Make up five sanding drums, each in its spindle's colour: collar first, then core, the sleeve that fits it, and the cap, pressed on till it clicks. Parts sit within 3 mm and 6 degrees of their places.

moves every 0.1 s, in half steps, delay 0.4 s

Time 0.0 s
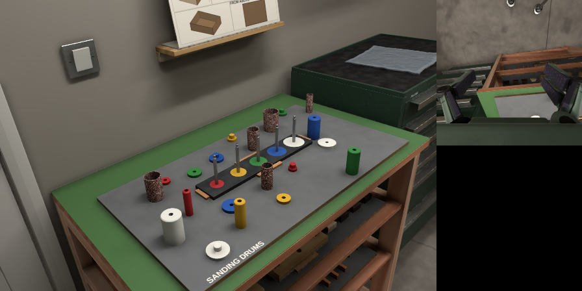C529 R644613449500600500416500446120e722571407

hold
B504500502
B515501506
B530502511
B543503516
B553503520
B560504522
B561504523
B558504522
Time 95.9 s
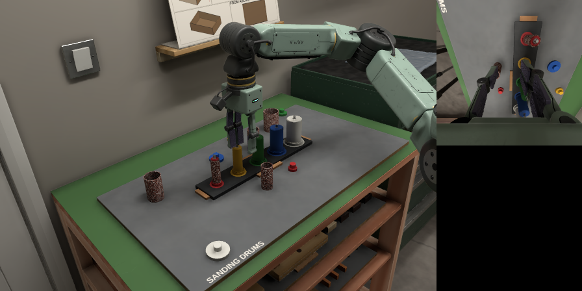C529 R512611449499600500435499576044e595568485

R502512500
hold
hold
R500514500
R500528498
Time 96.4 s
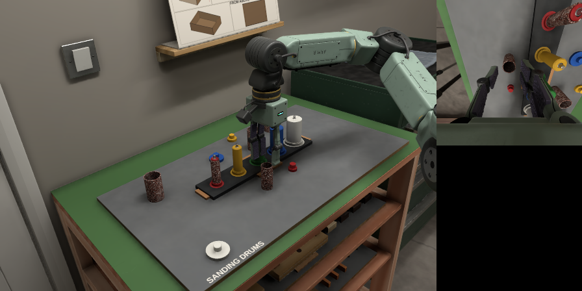C529 R521618448500600500435500576044e601571487

R500536498
R500536500500500500483
R500526500
R500514500
R500506500
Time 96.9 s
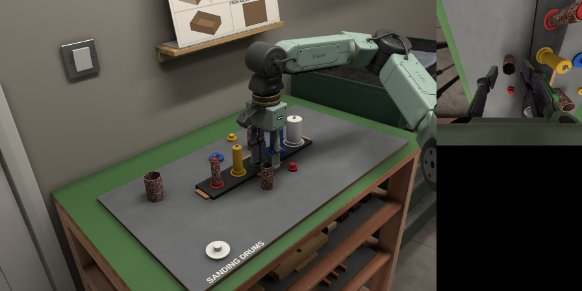C529 R521623448500600500435500576044e601573488

hold
hold
hold
hold
R500486500
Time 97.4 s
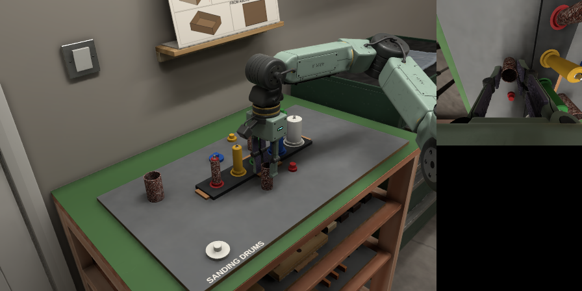C529 R521627448500600500435500576029e601575489

R500466502
R491438507
R482416516
R466406530
R453408541
R442418549
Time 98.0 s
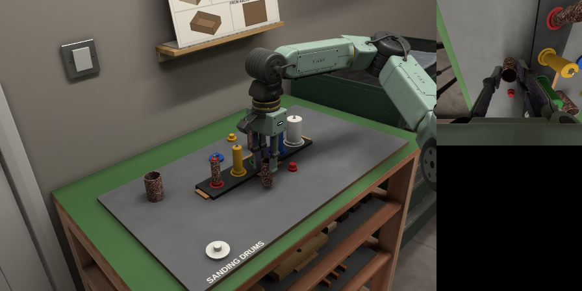C529 R521623448500600500436500576029e601574488

R441436551
R450472544
R462504534
R480522518
R493522507
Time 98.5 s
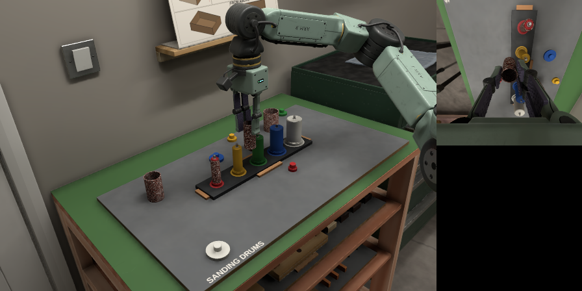C529 R510600458500600499436501576029e594565484

R500514500
hold
hold
hold
R500506500
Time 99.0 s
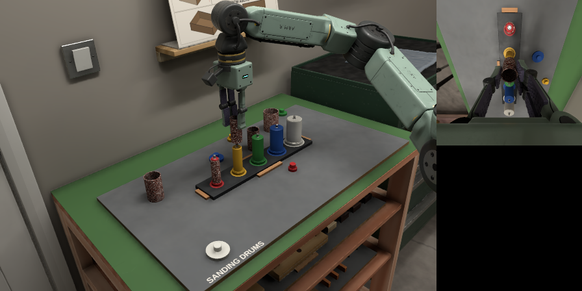C529 R503601464500600500436500576029e587565482

R500512500
R500520500
R500522500
R500528500
R500530500
R500532500
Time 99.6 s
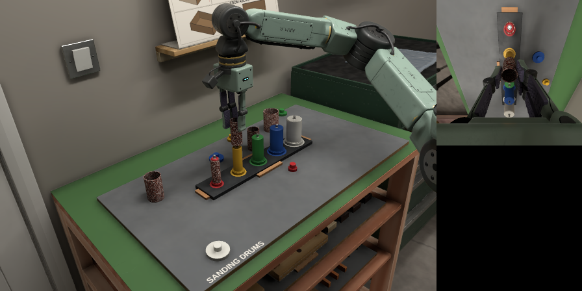C529 R503603464500600500435500576029e588567483

R500534502
R500538502
R500538500
R500536500
R500536500
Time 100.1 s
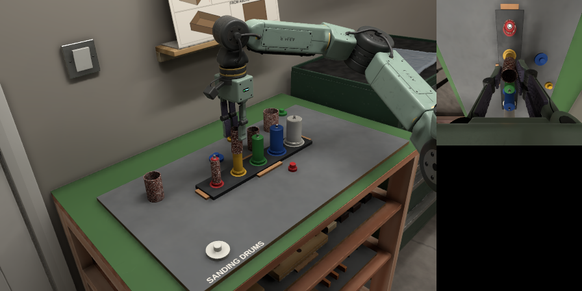C529 R503609464500600500436500576029e588569484

R500536500
R500536500
R500530500
R500520500
R500510500
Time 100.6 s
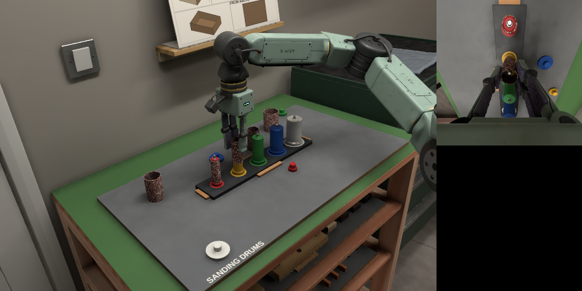C529 R503618464500600500435500576029e589573486

hold
hold
hold
R500502500500500500512
R500500500
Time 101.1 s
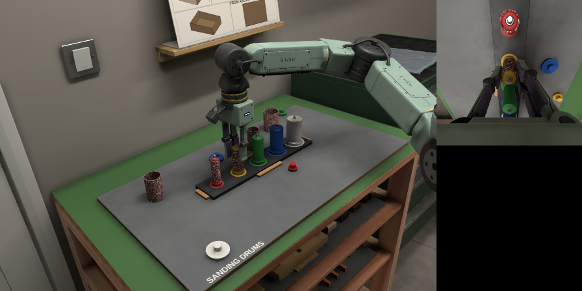C529 R503624464500600500436500576029e589576487

hold
hold
hold
hold
hold
hold
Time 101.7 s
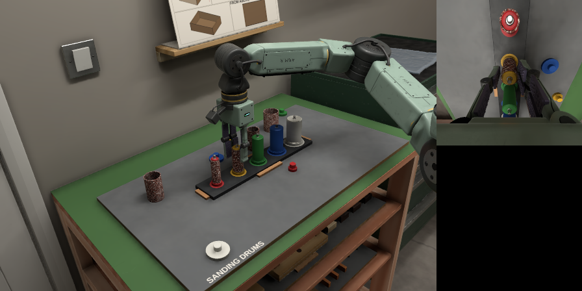C529 R503624464500600500436500577041e589576487

R500486500
R500468502500500500510
R501442508
R506424519
R518434549
R530458580
R538488599
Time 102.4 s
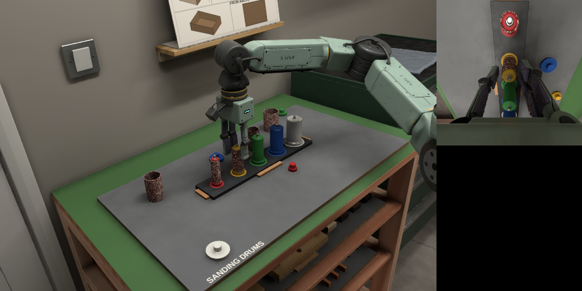C529 R503621464500600500436500576041e589575487

R538506601
R535518595
R533526591
R526536570
R517542542
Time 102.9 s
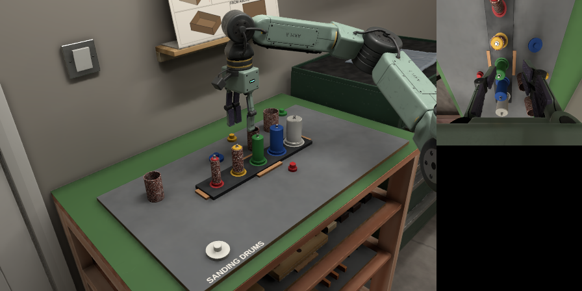C529 R509608479500600500436500577051e596571486

R506536519
R501526506
hold
R500504500
hold
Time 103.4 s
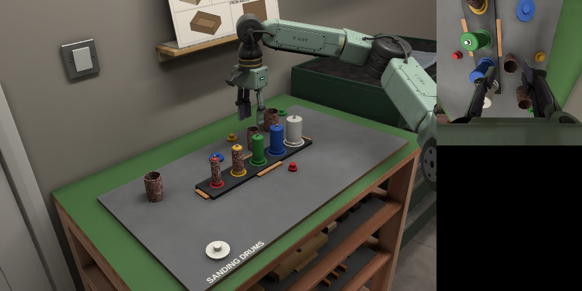C529 R516617499500600500436500576051e604577490

hold
R500512498
R500526498
R500536500
R500536500500500500482
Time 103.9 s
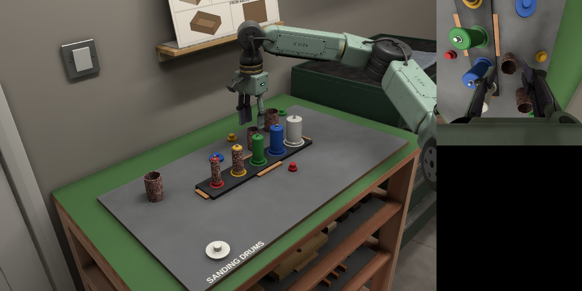C529 R516619500500600500436500576051e604578490

R500526500
R500514500
R500506500
hold
hold
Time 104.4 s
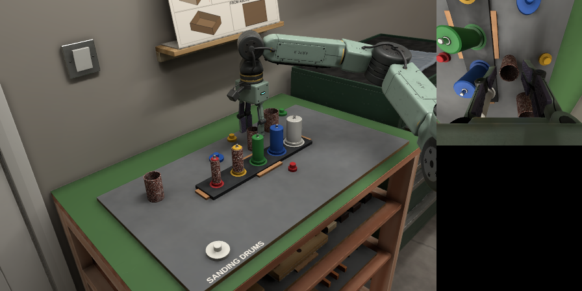C529 R516626500500600500436500576047e605581491

R500488500
R500468498
R501436488
R501414474
R501408456
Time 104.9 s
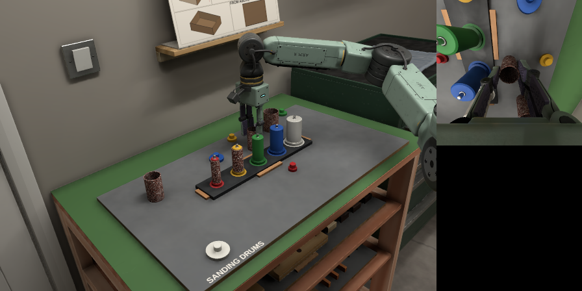C529 R516627500500600500436500576035e605582491

R503412440
R505420426
R506432422
R504470436
R502504454
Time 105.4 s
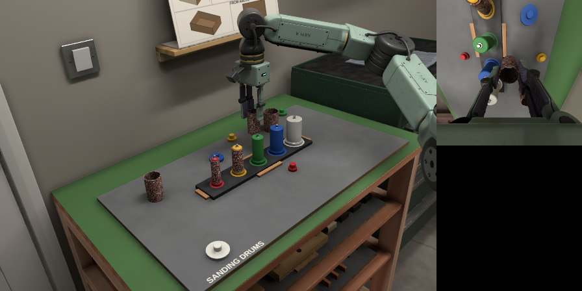C529 R517608493500600500435500576035e604573488

R501522476
R501522490
R500514500
hold
hold
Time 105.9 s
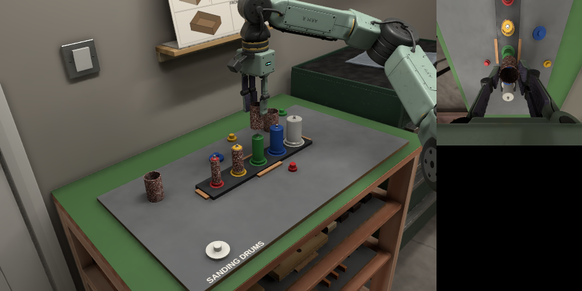C529 R518599477500600501435500576035e603566485

hold
R500506500
R500512500
R500520500
R500522500
R500528500
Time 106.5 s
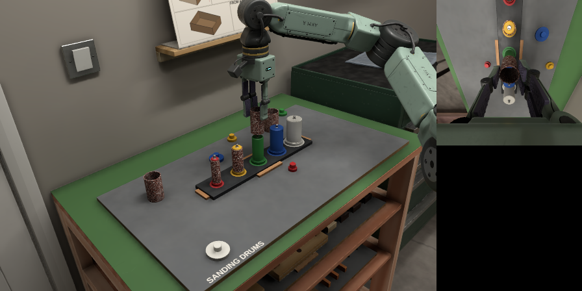C529 R518601476500600500436500576035e603567486

R500530500
R500534500
R500536500
R500538500
R500536500
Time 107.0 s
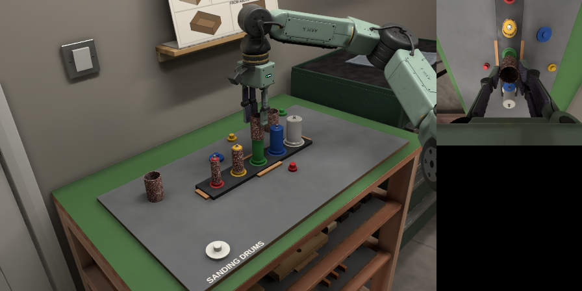C529 R518607476500600500435500576035e604570487

R500538500
R500538500
R500538500
R500536500
R500530500
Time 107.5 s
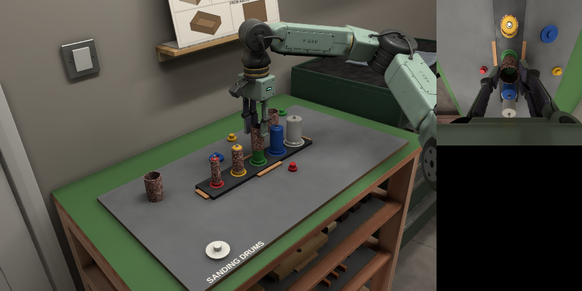C529 R518615476500600500436500576035e605573488

R500522500
hold
hold
hold
R500504500500500500512
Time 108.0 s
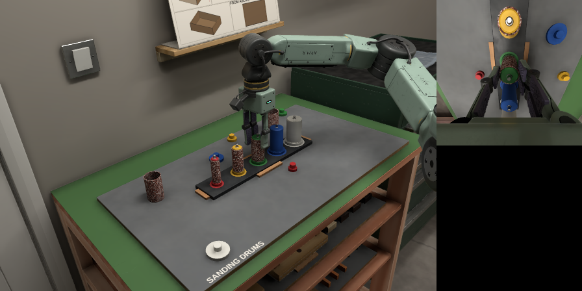C529 R518623476500600500436500576035e606577490

R500500500
hold
hold
hold
hold
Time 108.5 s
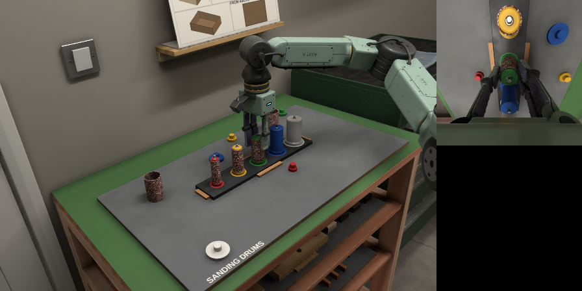C529 R518624476500600500436500577036e606577490

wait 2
R500486500
R498468500500500500510
R487444494
R471430486
R443440471
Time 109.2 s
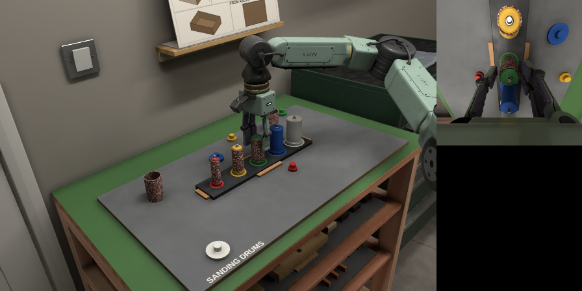C529 R518624476500600500436500577047e606577490

R418464460
R403486456
R399496453
R399504453
R399506453
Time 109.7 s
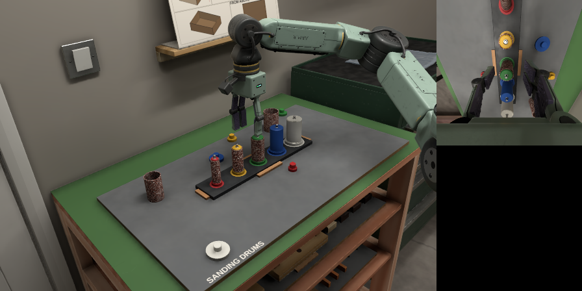C529 R509609472500600500436500576057e598570487

R401508454
R399508453
R401508456
R401508454
R403514454
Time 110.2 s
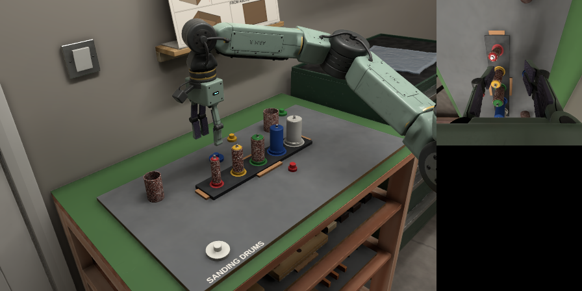C529 R480609459501600500436501576057e566569475

R412520459
R431532471
R454540482
R477538493
R494524499
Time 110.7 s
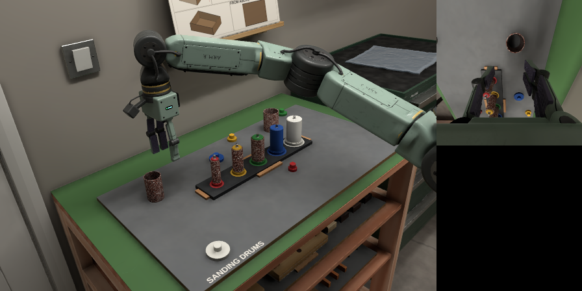C529 R455612447501600500436501577057e542573456

R500514500
hold
hold
hold
R500512500
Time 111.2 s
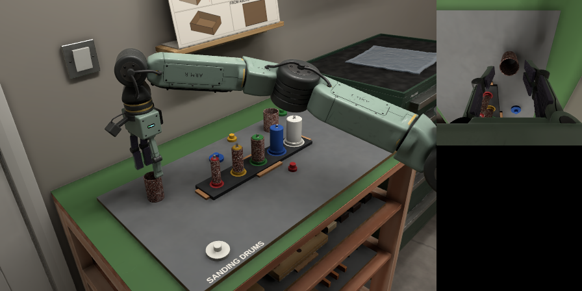C529 R449619445500600500436500577057e537577451

R500526500
R500536500
R500536500500500500483
R500526500
R500514500
hold
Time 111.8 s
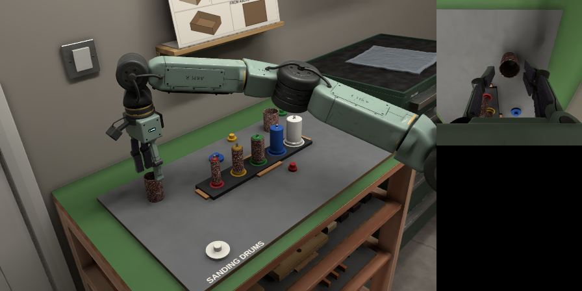C529 R449622444500600500436500576057e538578453

R500502500
hold
hold
hold
hold
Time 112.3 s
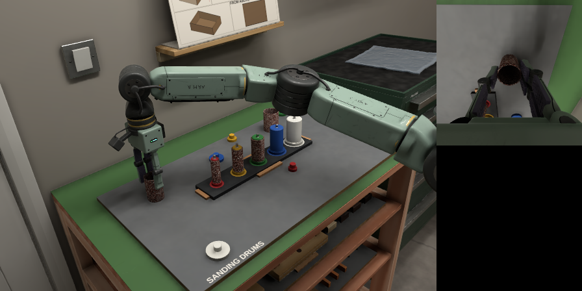C529 R449627444500600500436500576042e538580454

R502488500
R506472503
R521448511
R540434521
R562432534
R577444542
R585456547
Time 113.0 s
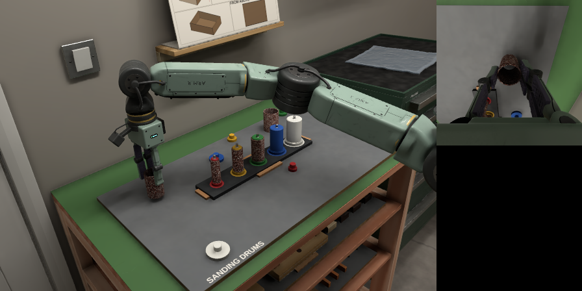C529 R450624445500600500436500576042e538579454

R591464549
R593468550
R593470550
R595468550
R595470550
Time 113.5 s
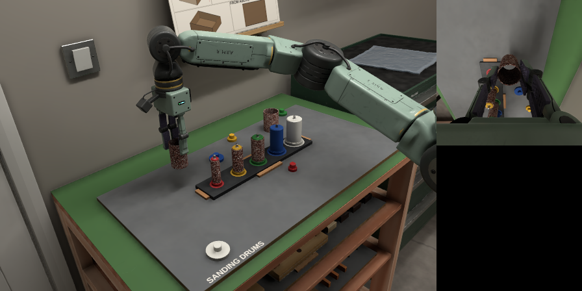C529 R468609455499600501436499576042e553570466

R593470550
R593470550
R595468550
R593470550
R591474549
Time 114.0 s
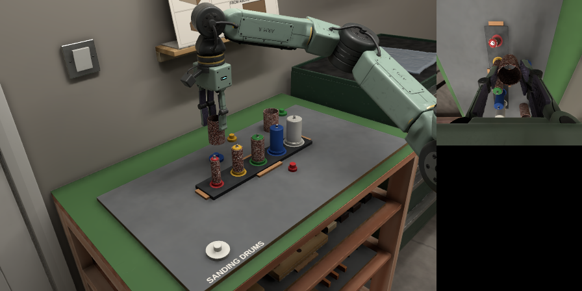C529 R493601468499600501436499576042e577565479

R591480549
R591494549
R583510544
R555532531
R528544516
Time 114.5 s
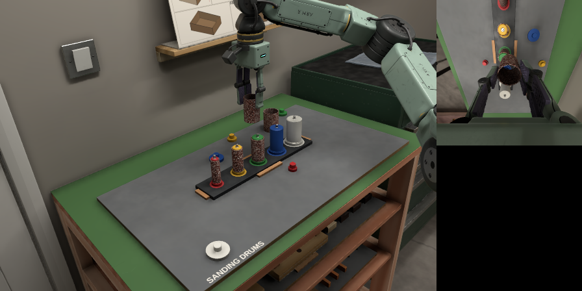C529 R517593480499600501436499576042e600563484

R509540505
R504526502
R500512500
hold
hold
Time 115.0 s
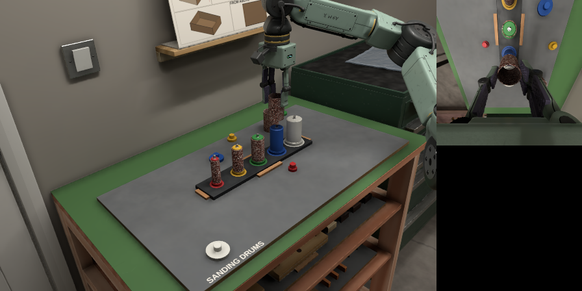C529 R532599489500600500435500576042e617568486

hold
R500506500
R500512500
R500520500
R500522500
R500526500
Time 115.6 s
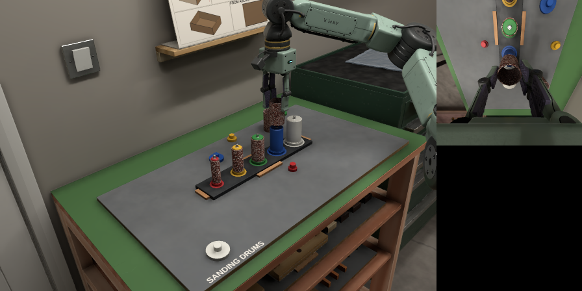C529 R532602489500600500436500576042e618570487

R500530500
R500534500
R500538500
R500538500
R500536500
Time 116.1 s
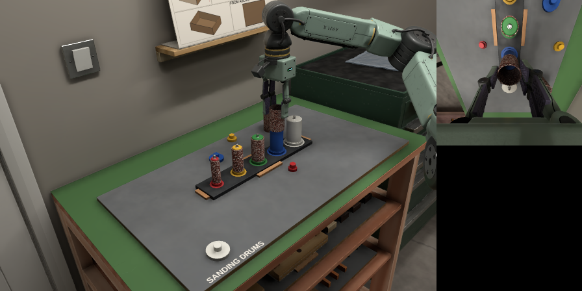C529 R532607489500600500436500576042e619572487

R500536500
R500538502
R500538502e503524506
R500536500e503526506
R500530500
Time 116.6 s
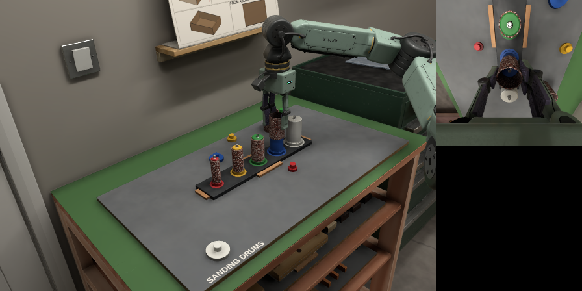C529 R532617489500600500435500576042e620577489

R502522500
R502512500
hold
hold
hold
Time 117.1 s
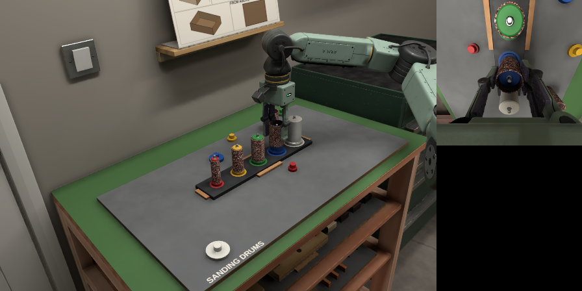C529 R532624489500600500436500576042e621581490

R500508500
R500514500
R500520500
R500522500
R500520500
R500516500
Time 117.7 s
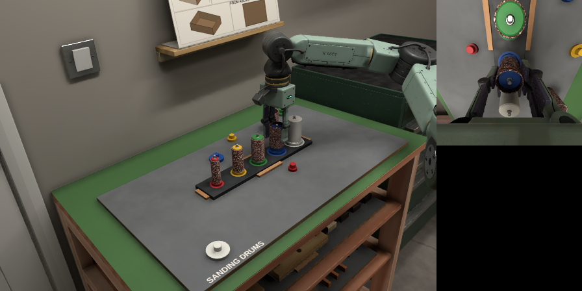C529 R532626489500600500436500576042e621583490

hold
hold
hold
R500502500500500500512
R500500500
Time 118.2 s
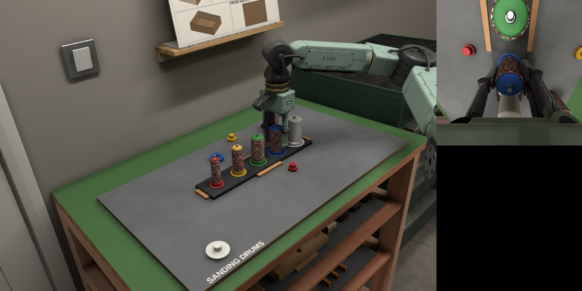C529 R532629489500600500436500576042e621584491

hold
hold
hold
hold
hold
hold
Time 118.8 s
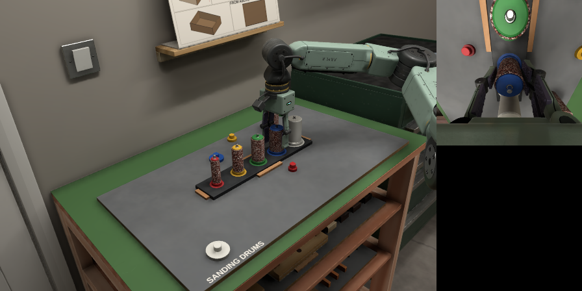C529 R532629489500600500436500576053e621584491

R500488500
R500472500
R500446500
R499428506500500500510
R501422526
R502432553
R502458579e491468491
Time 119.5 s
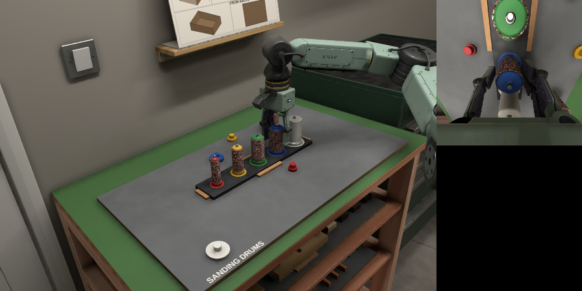C529 R532626489500600500436500576054e621583490

R503486593e491472493
R502506599e486490498
R502516599
R502522595
R502526585
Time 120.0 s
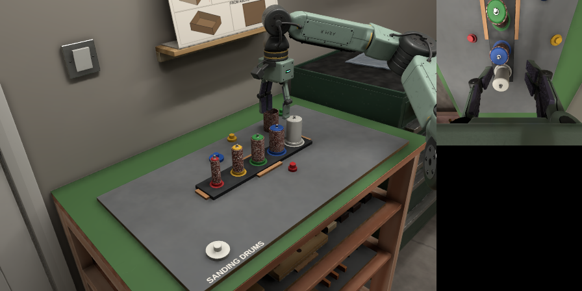C529 R533610499500600500436500576064e619574488

R502530569
R502532549
R501528526
R499522510
R500512502
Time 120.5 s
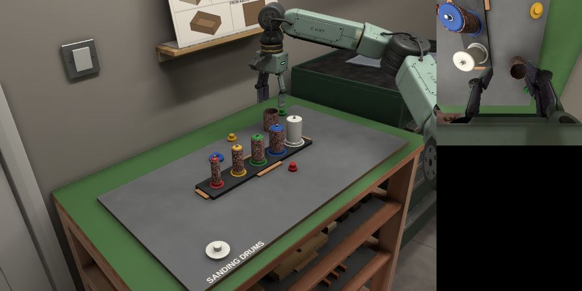C529 R533613523500600499436500576064e613575489

hold
hold
hold
R500514498
R500528498
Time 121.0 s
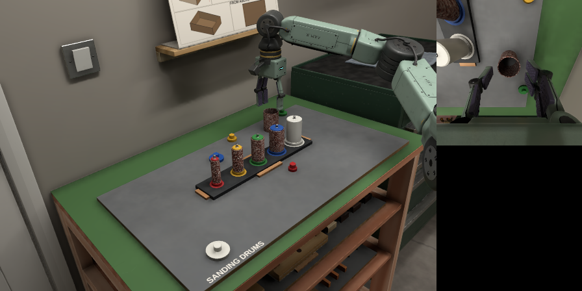C529 R533619530500600500435500576064e612578490

R500536498
R500536500500500500482
R500528500
R500516500
hold
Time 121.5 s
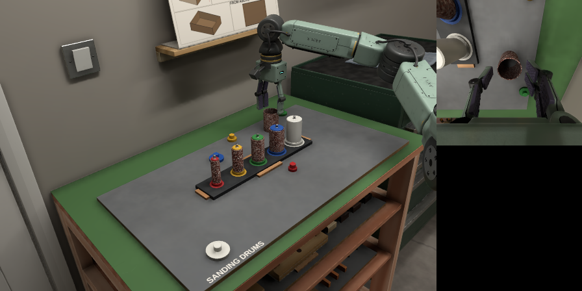C529 R534623530500600500436500576064e613580490

hold
hold
hold
hold
R500488500
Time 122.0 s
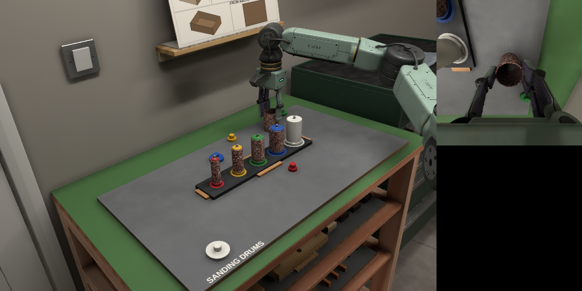C529 R534628530500600500436500576048e614583491

R500472498
R503446490
R508428481
R519418462
R527424445
R535430430
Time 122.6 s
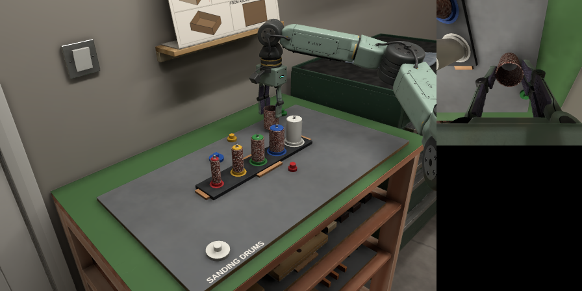C529 R534624530500600500436500577048e613581491

R536442424
R536452424
R535462426
R529484441
R519508460
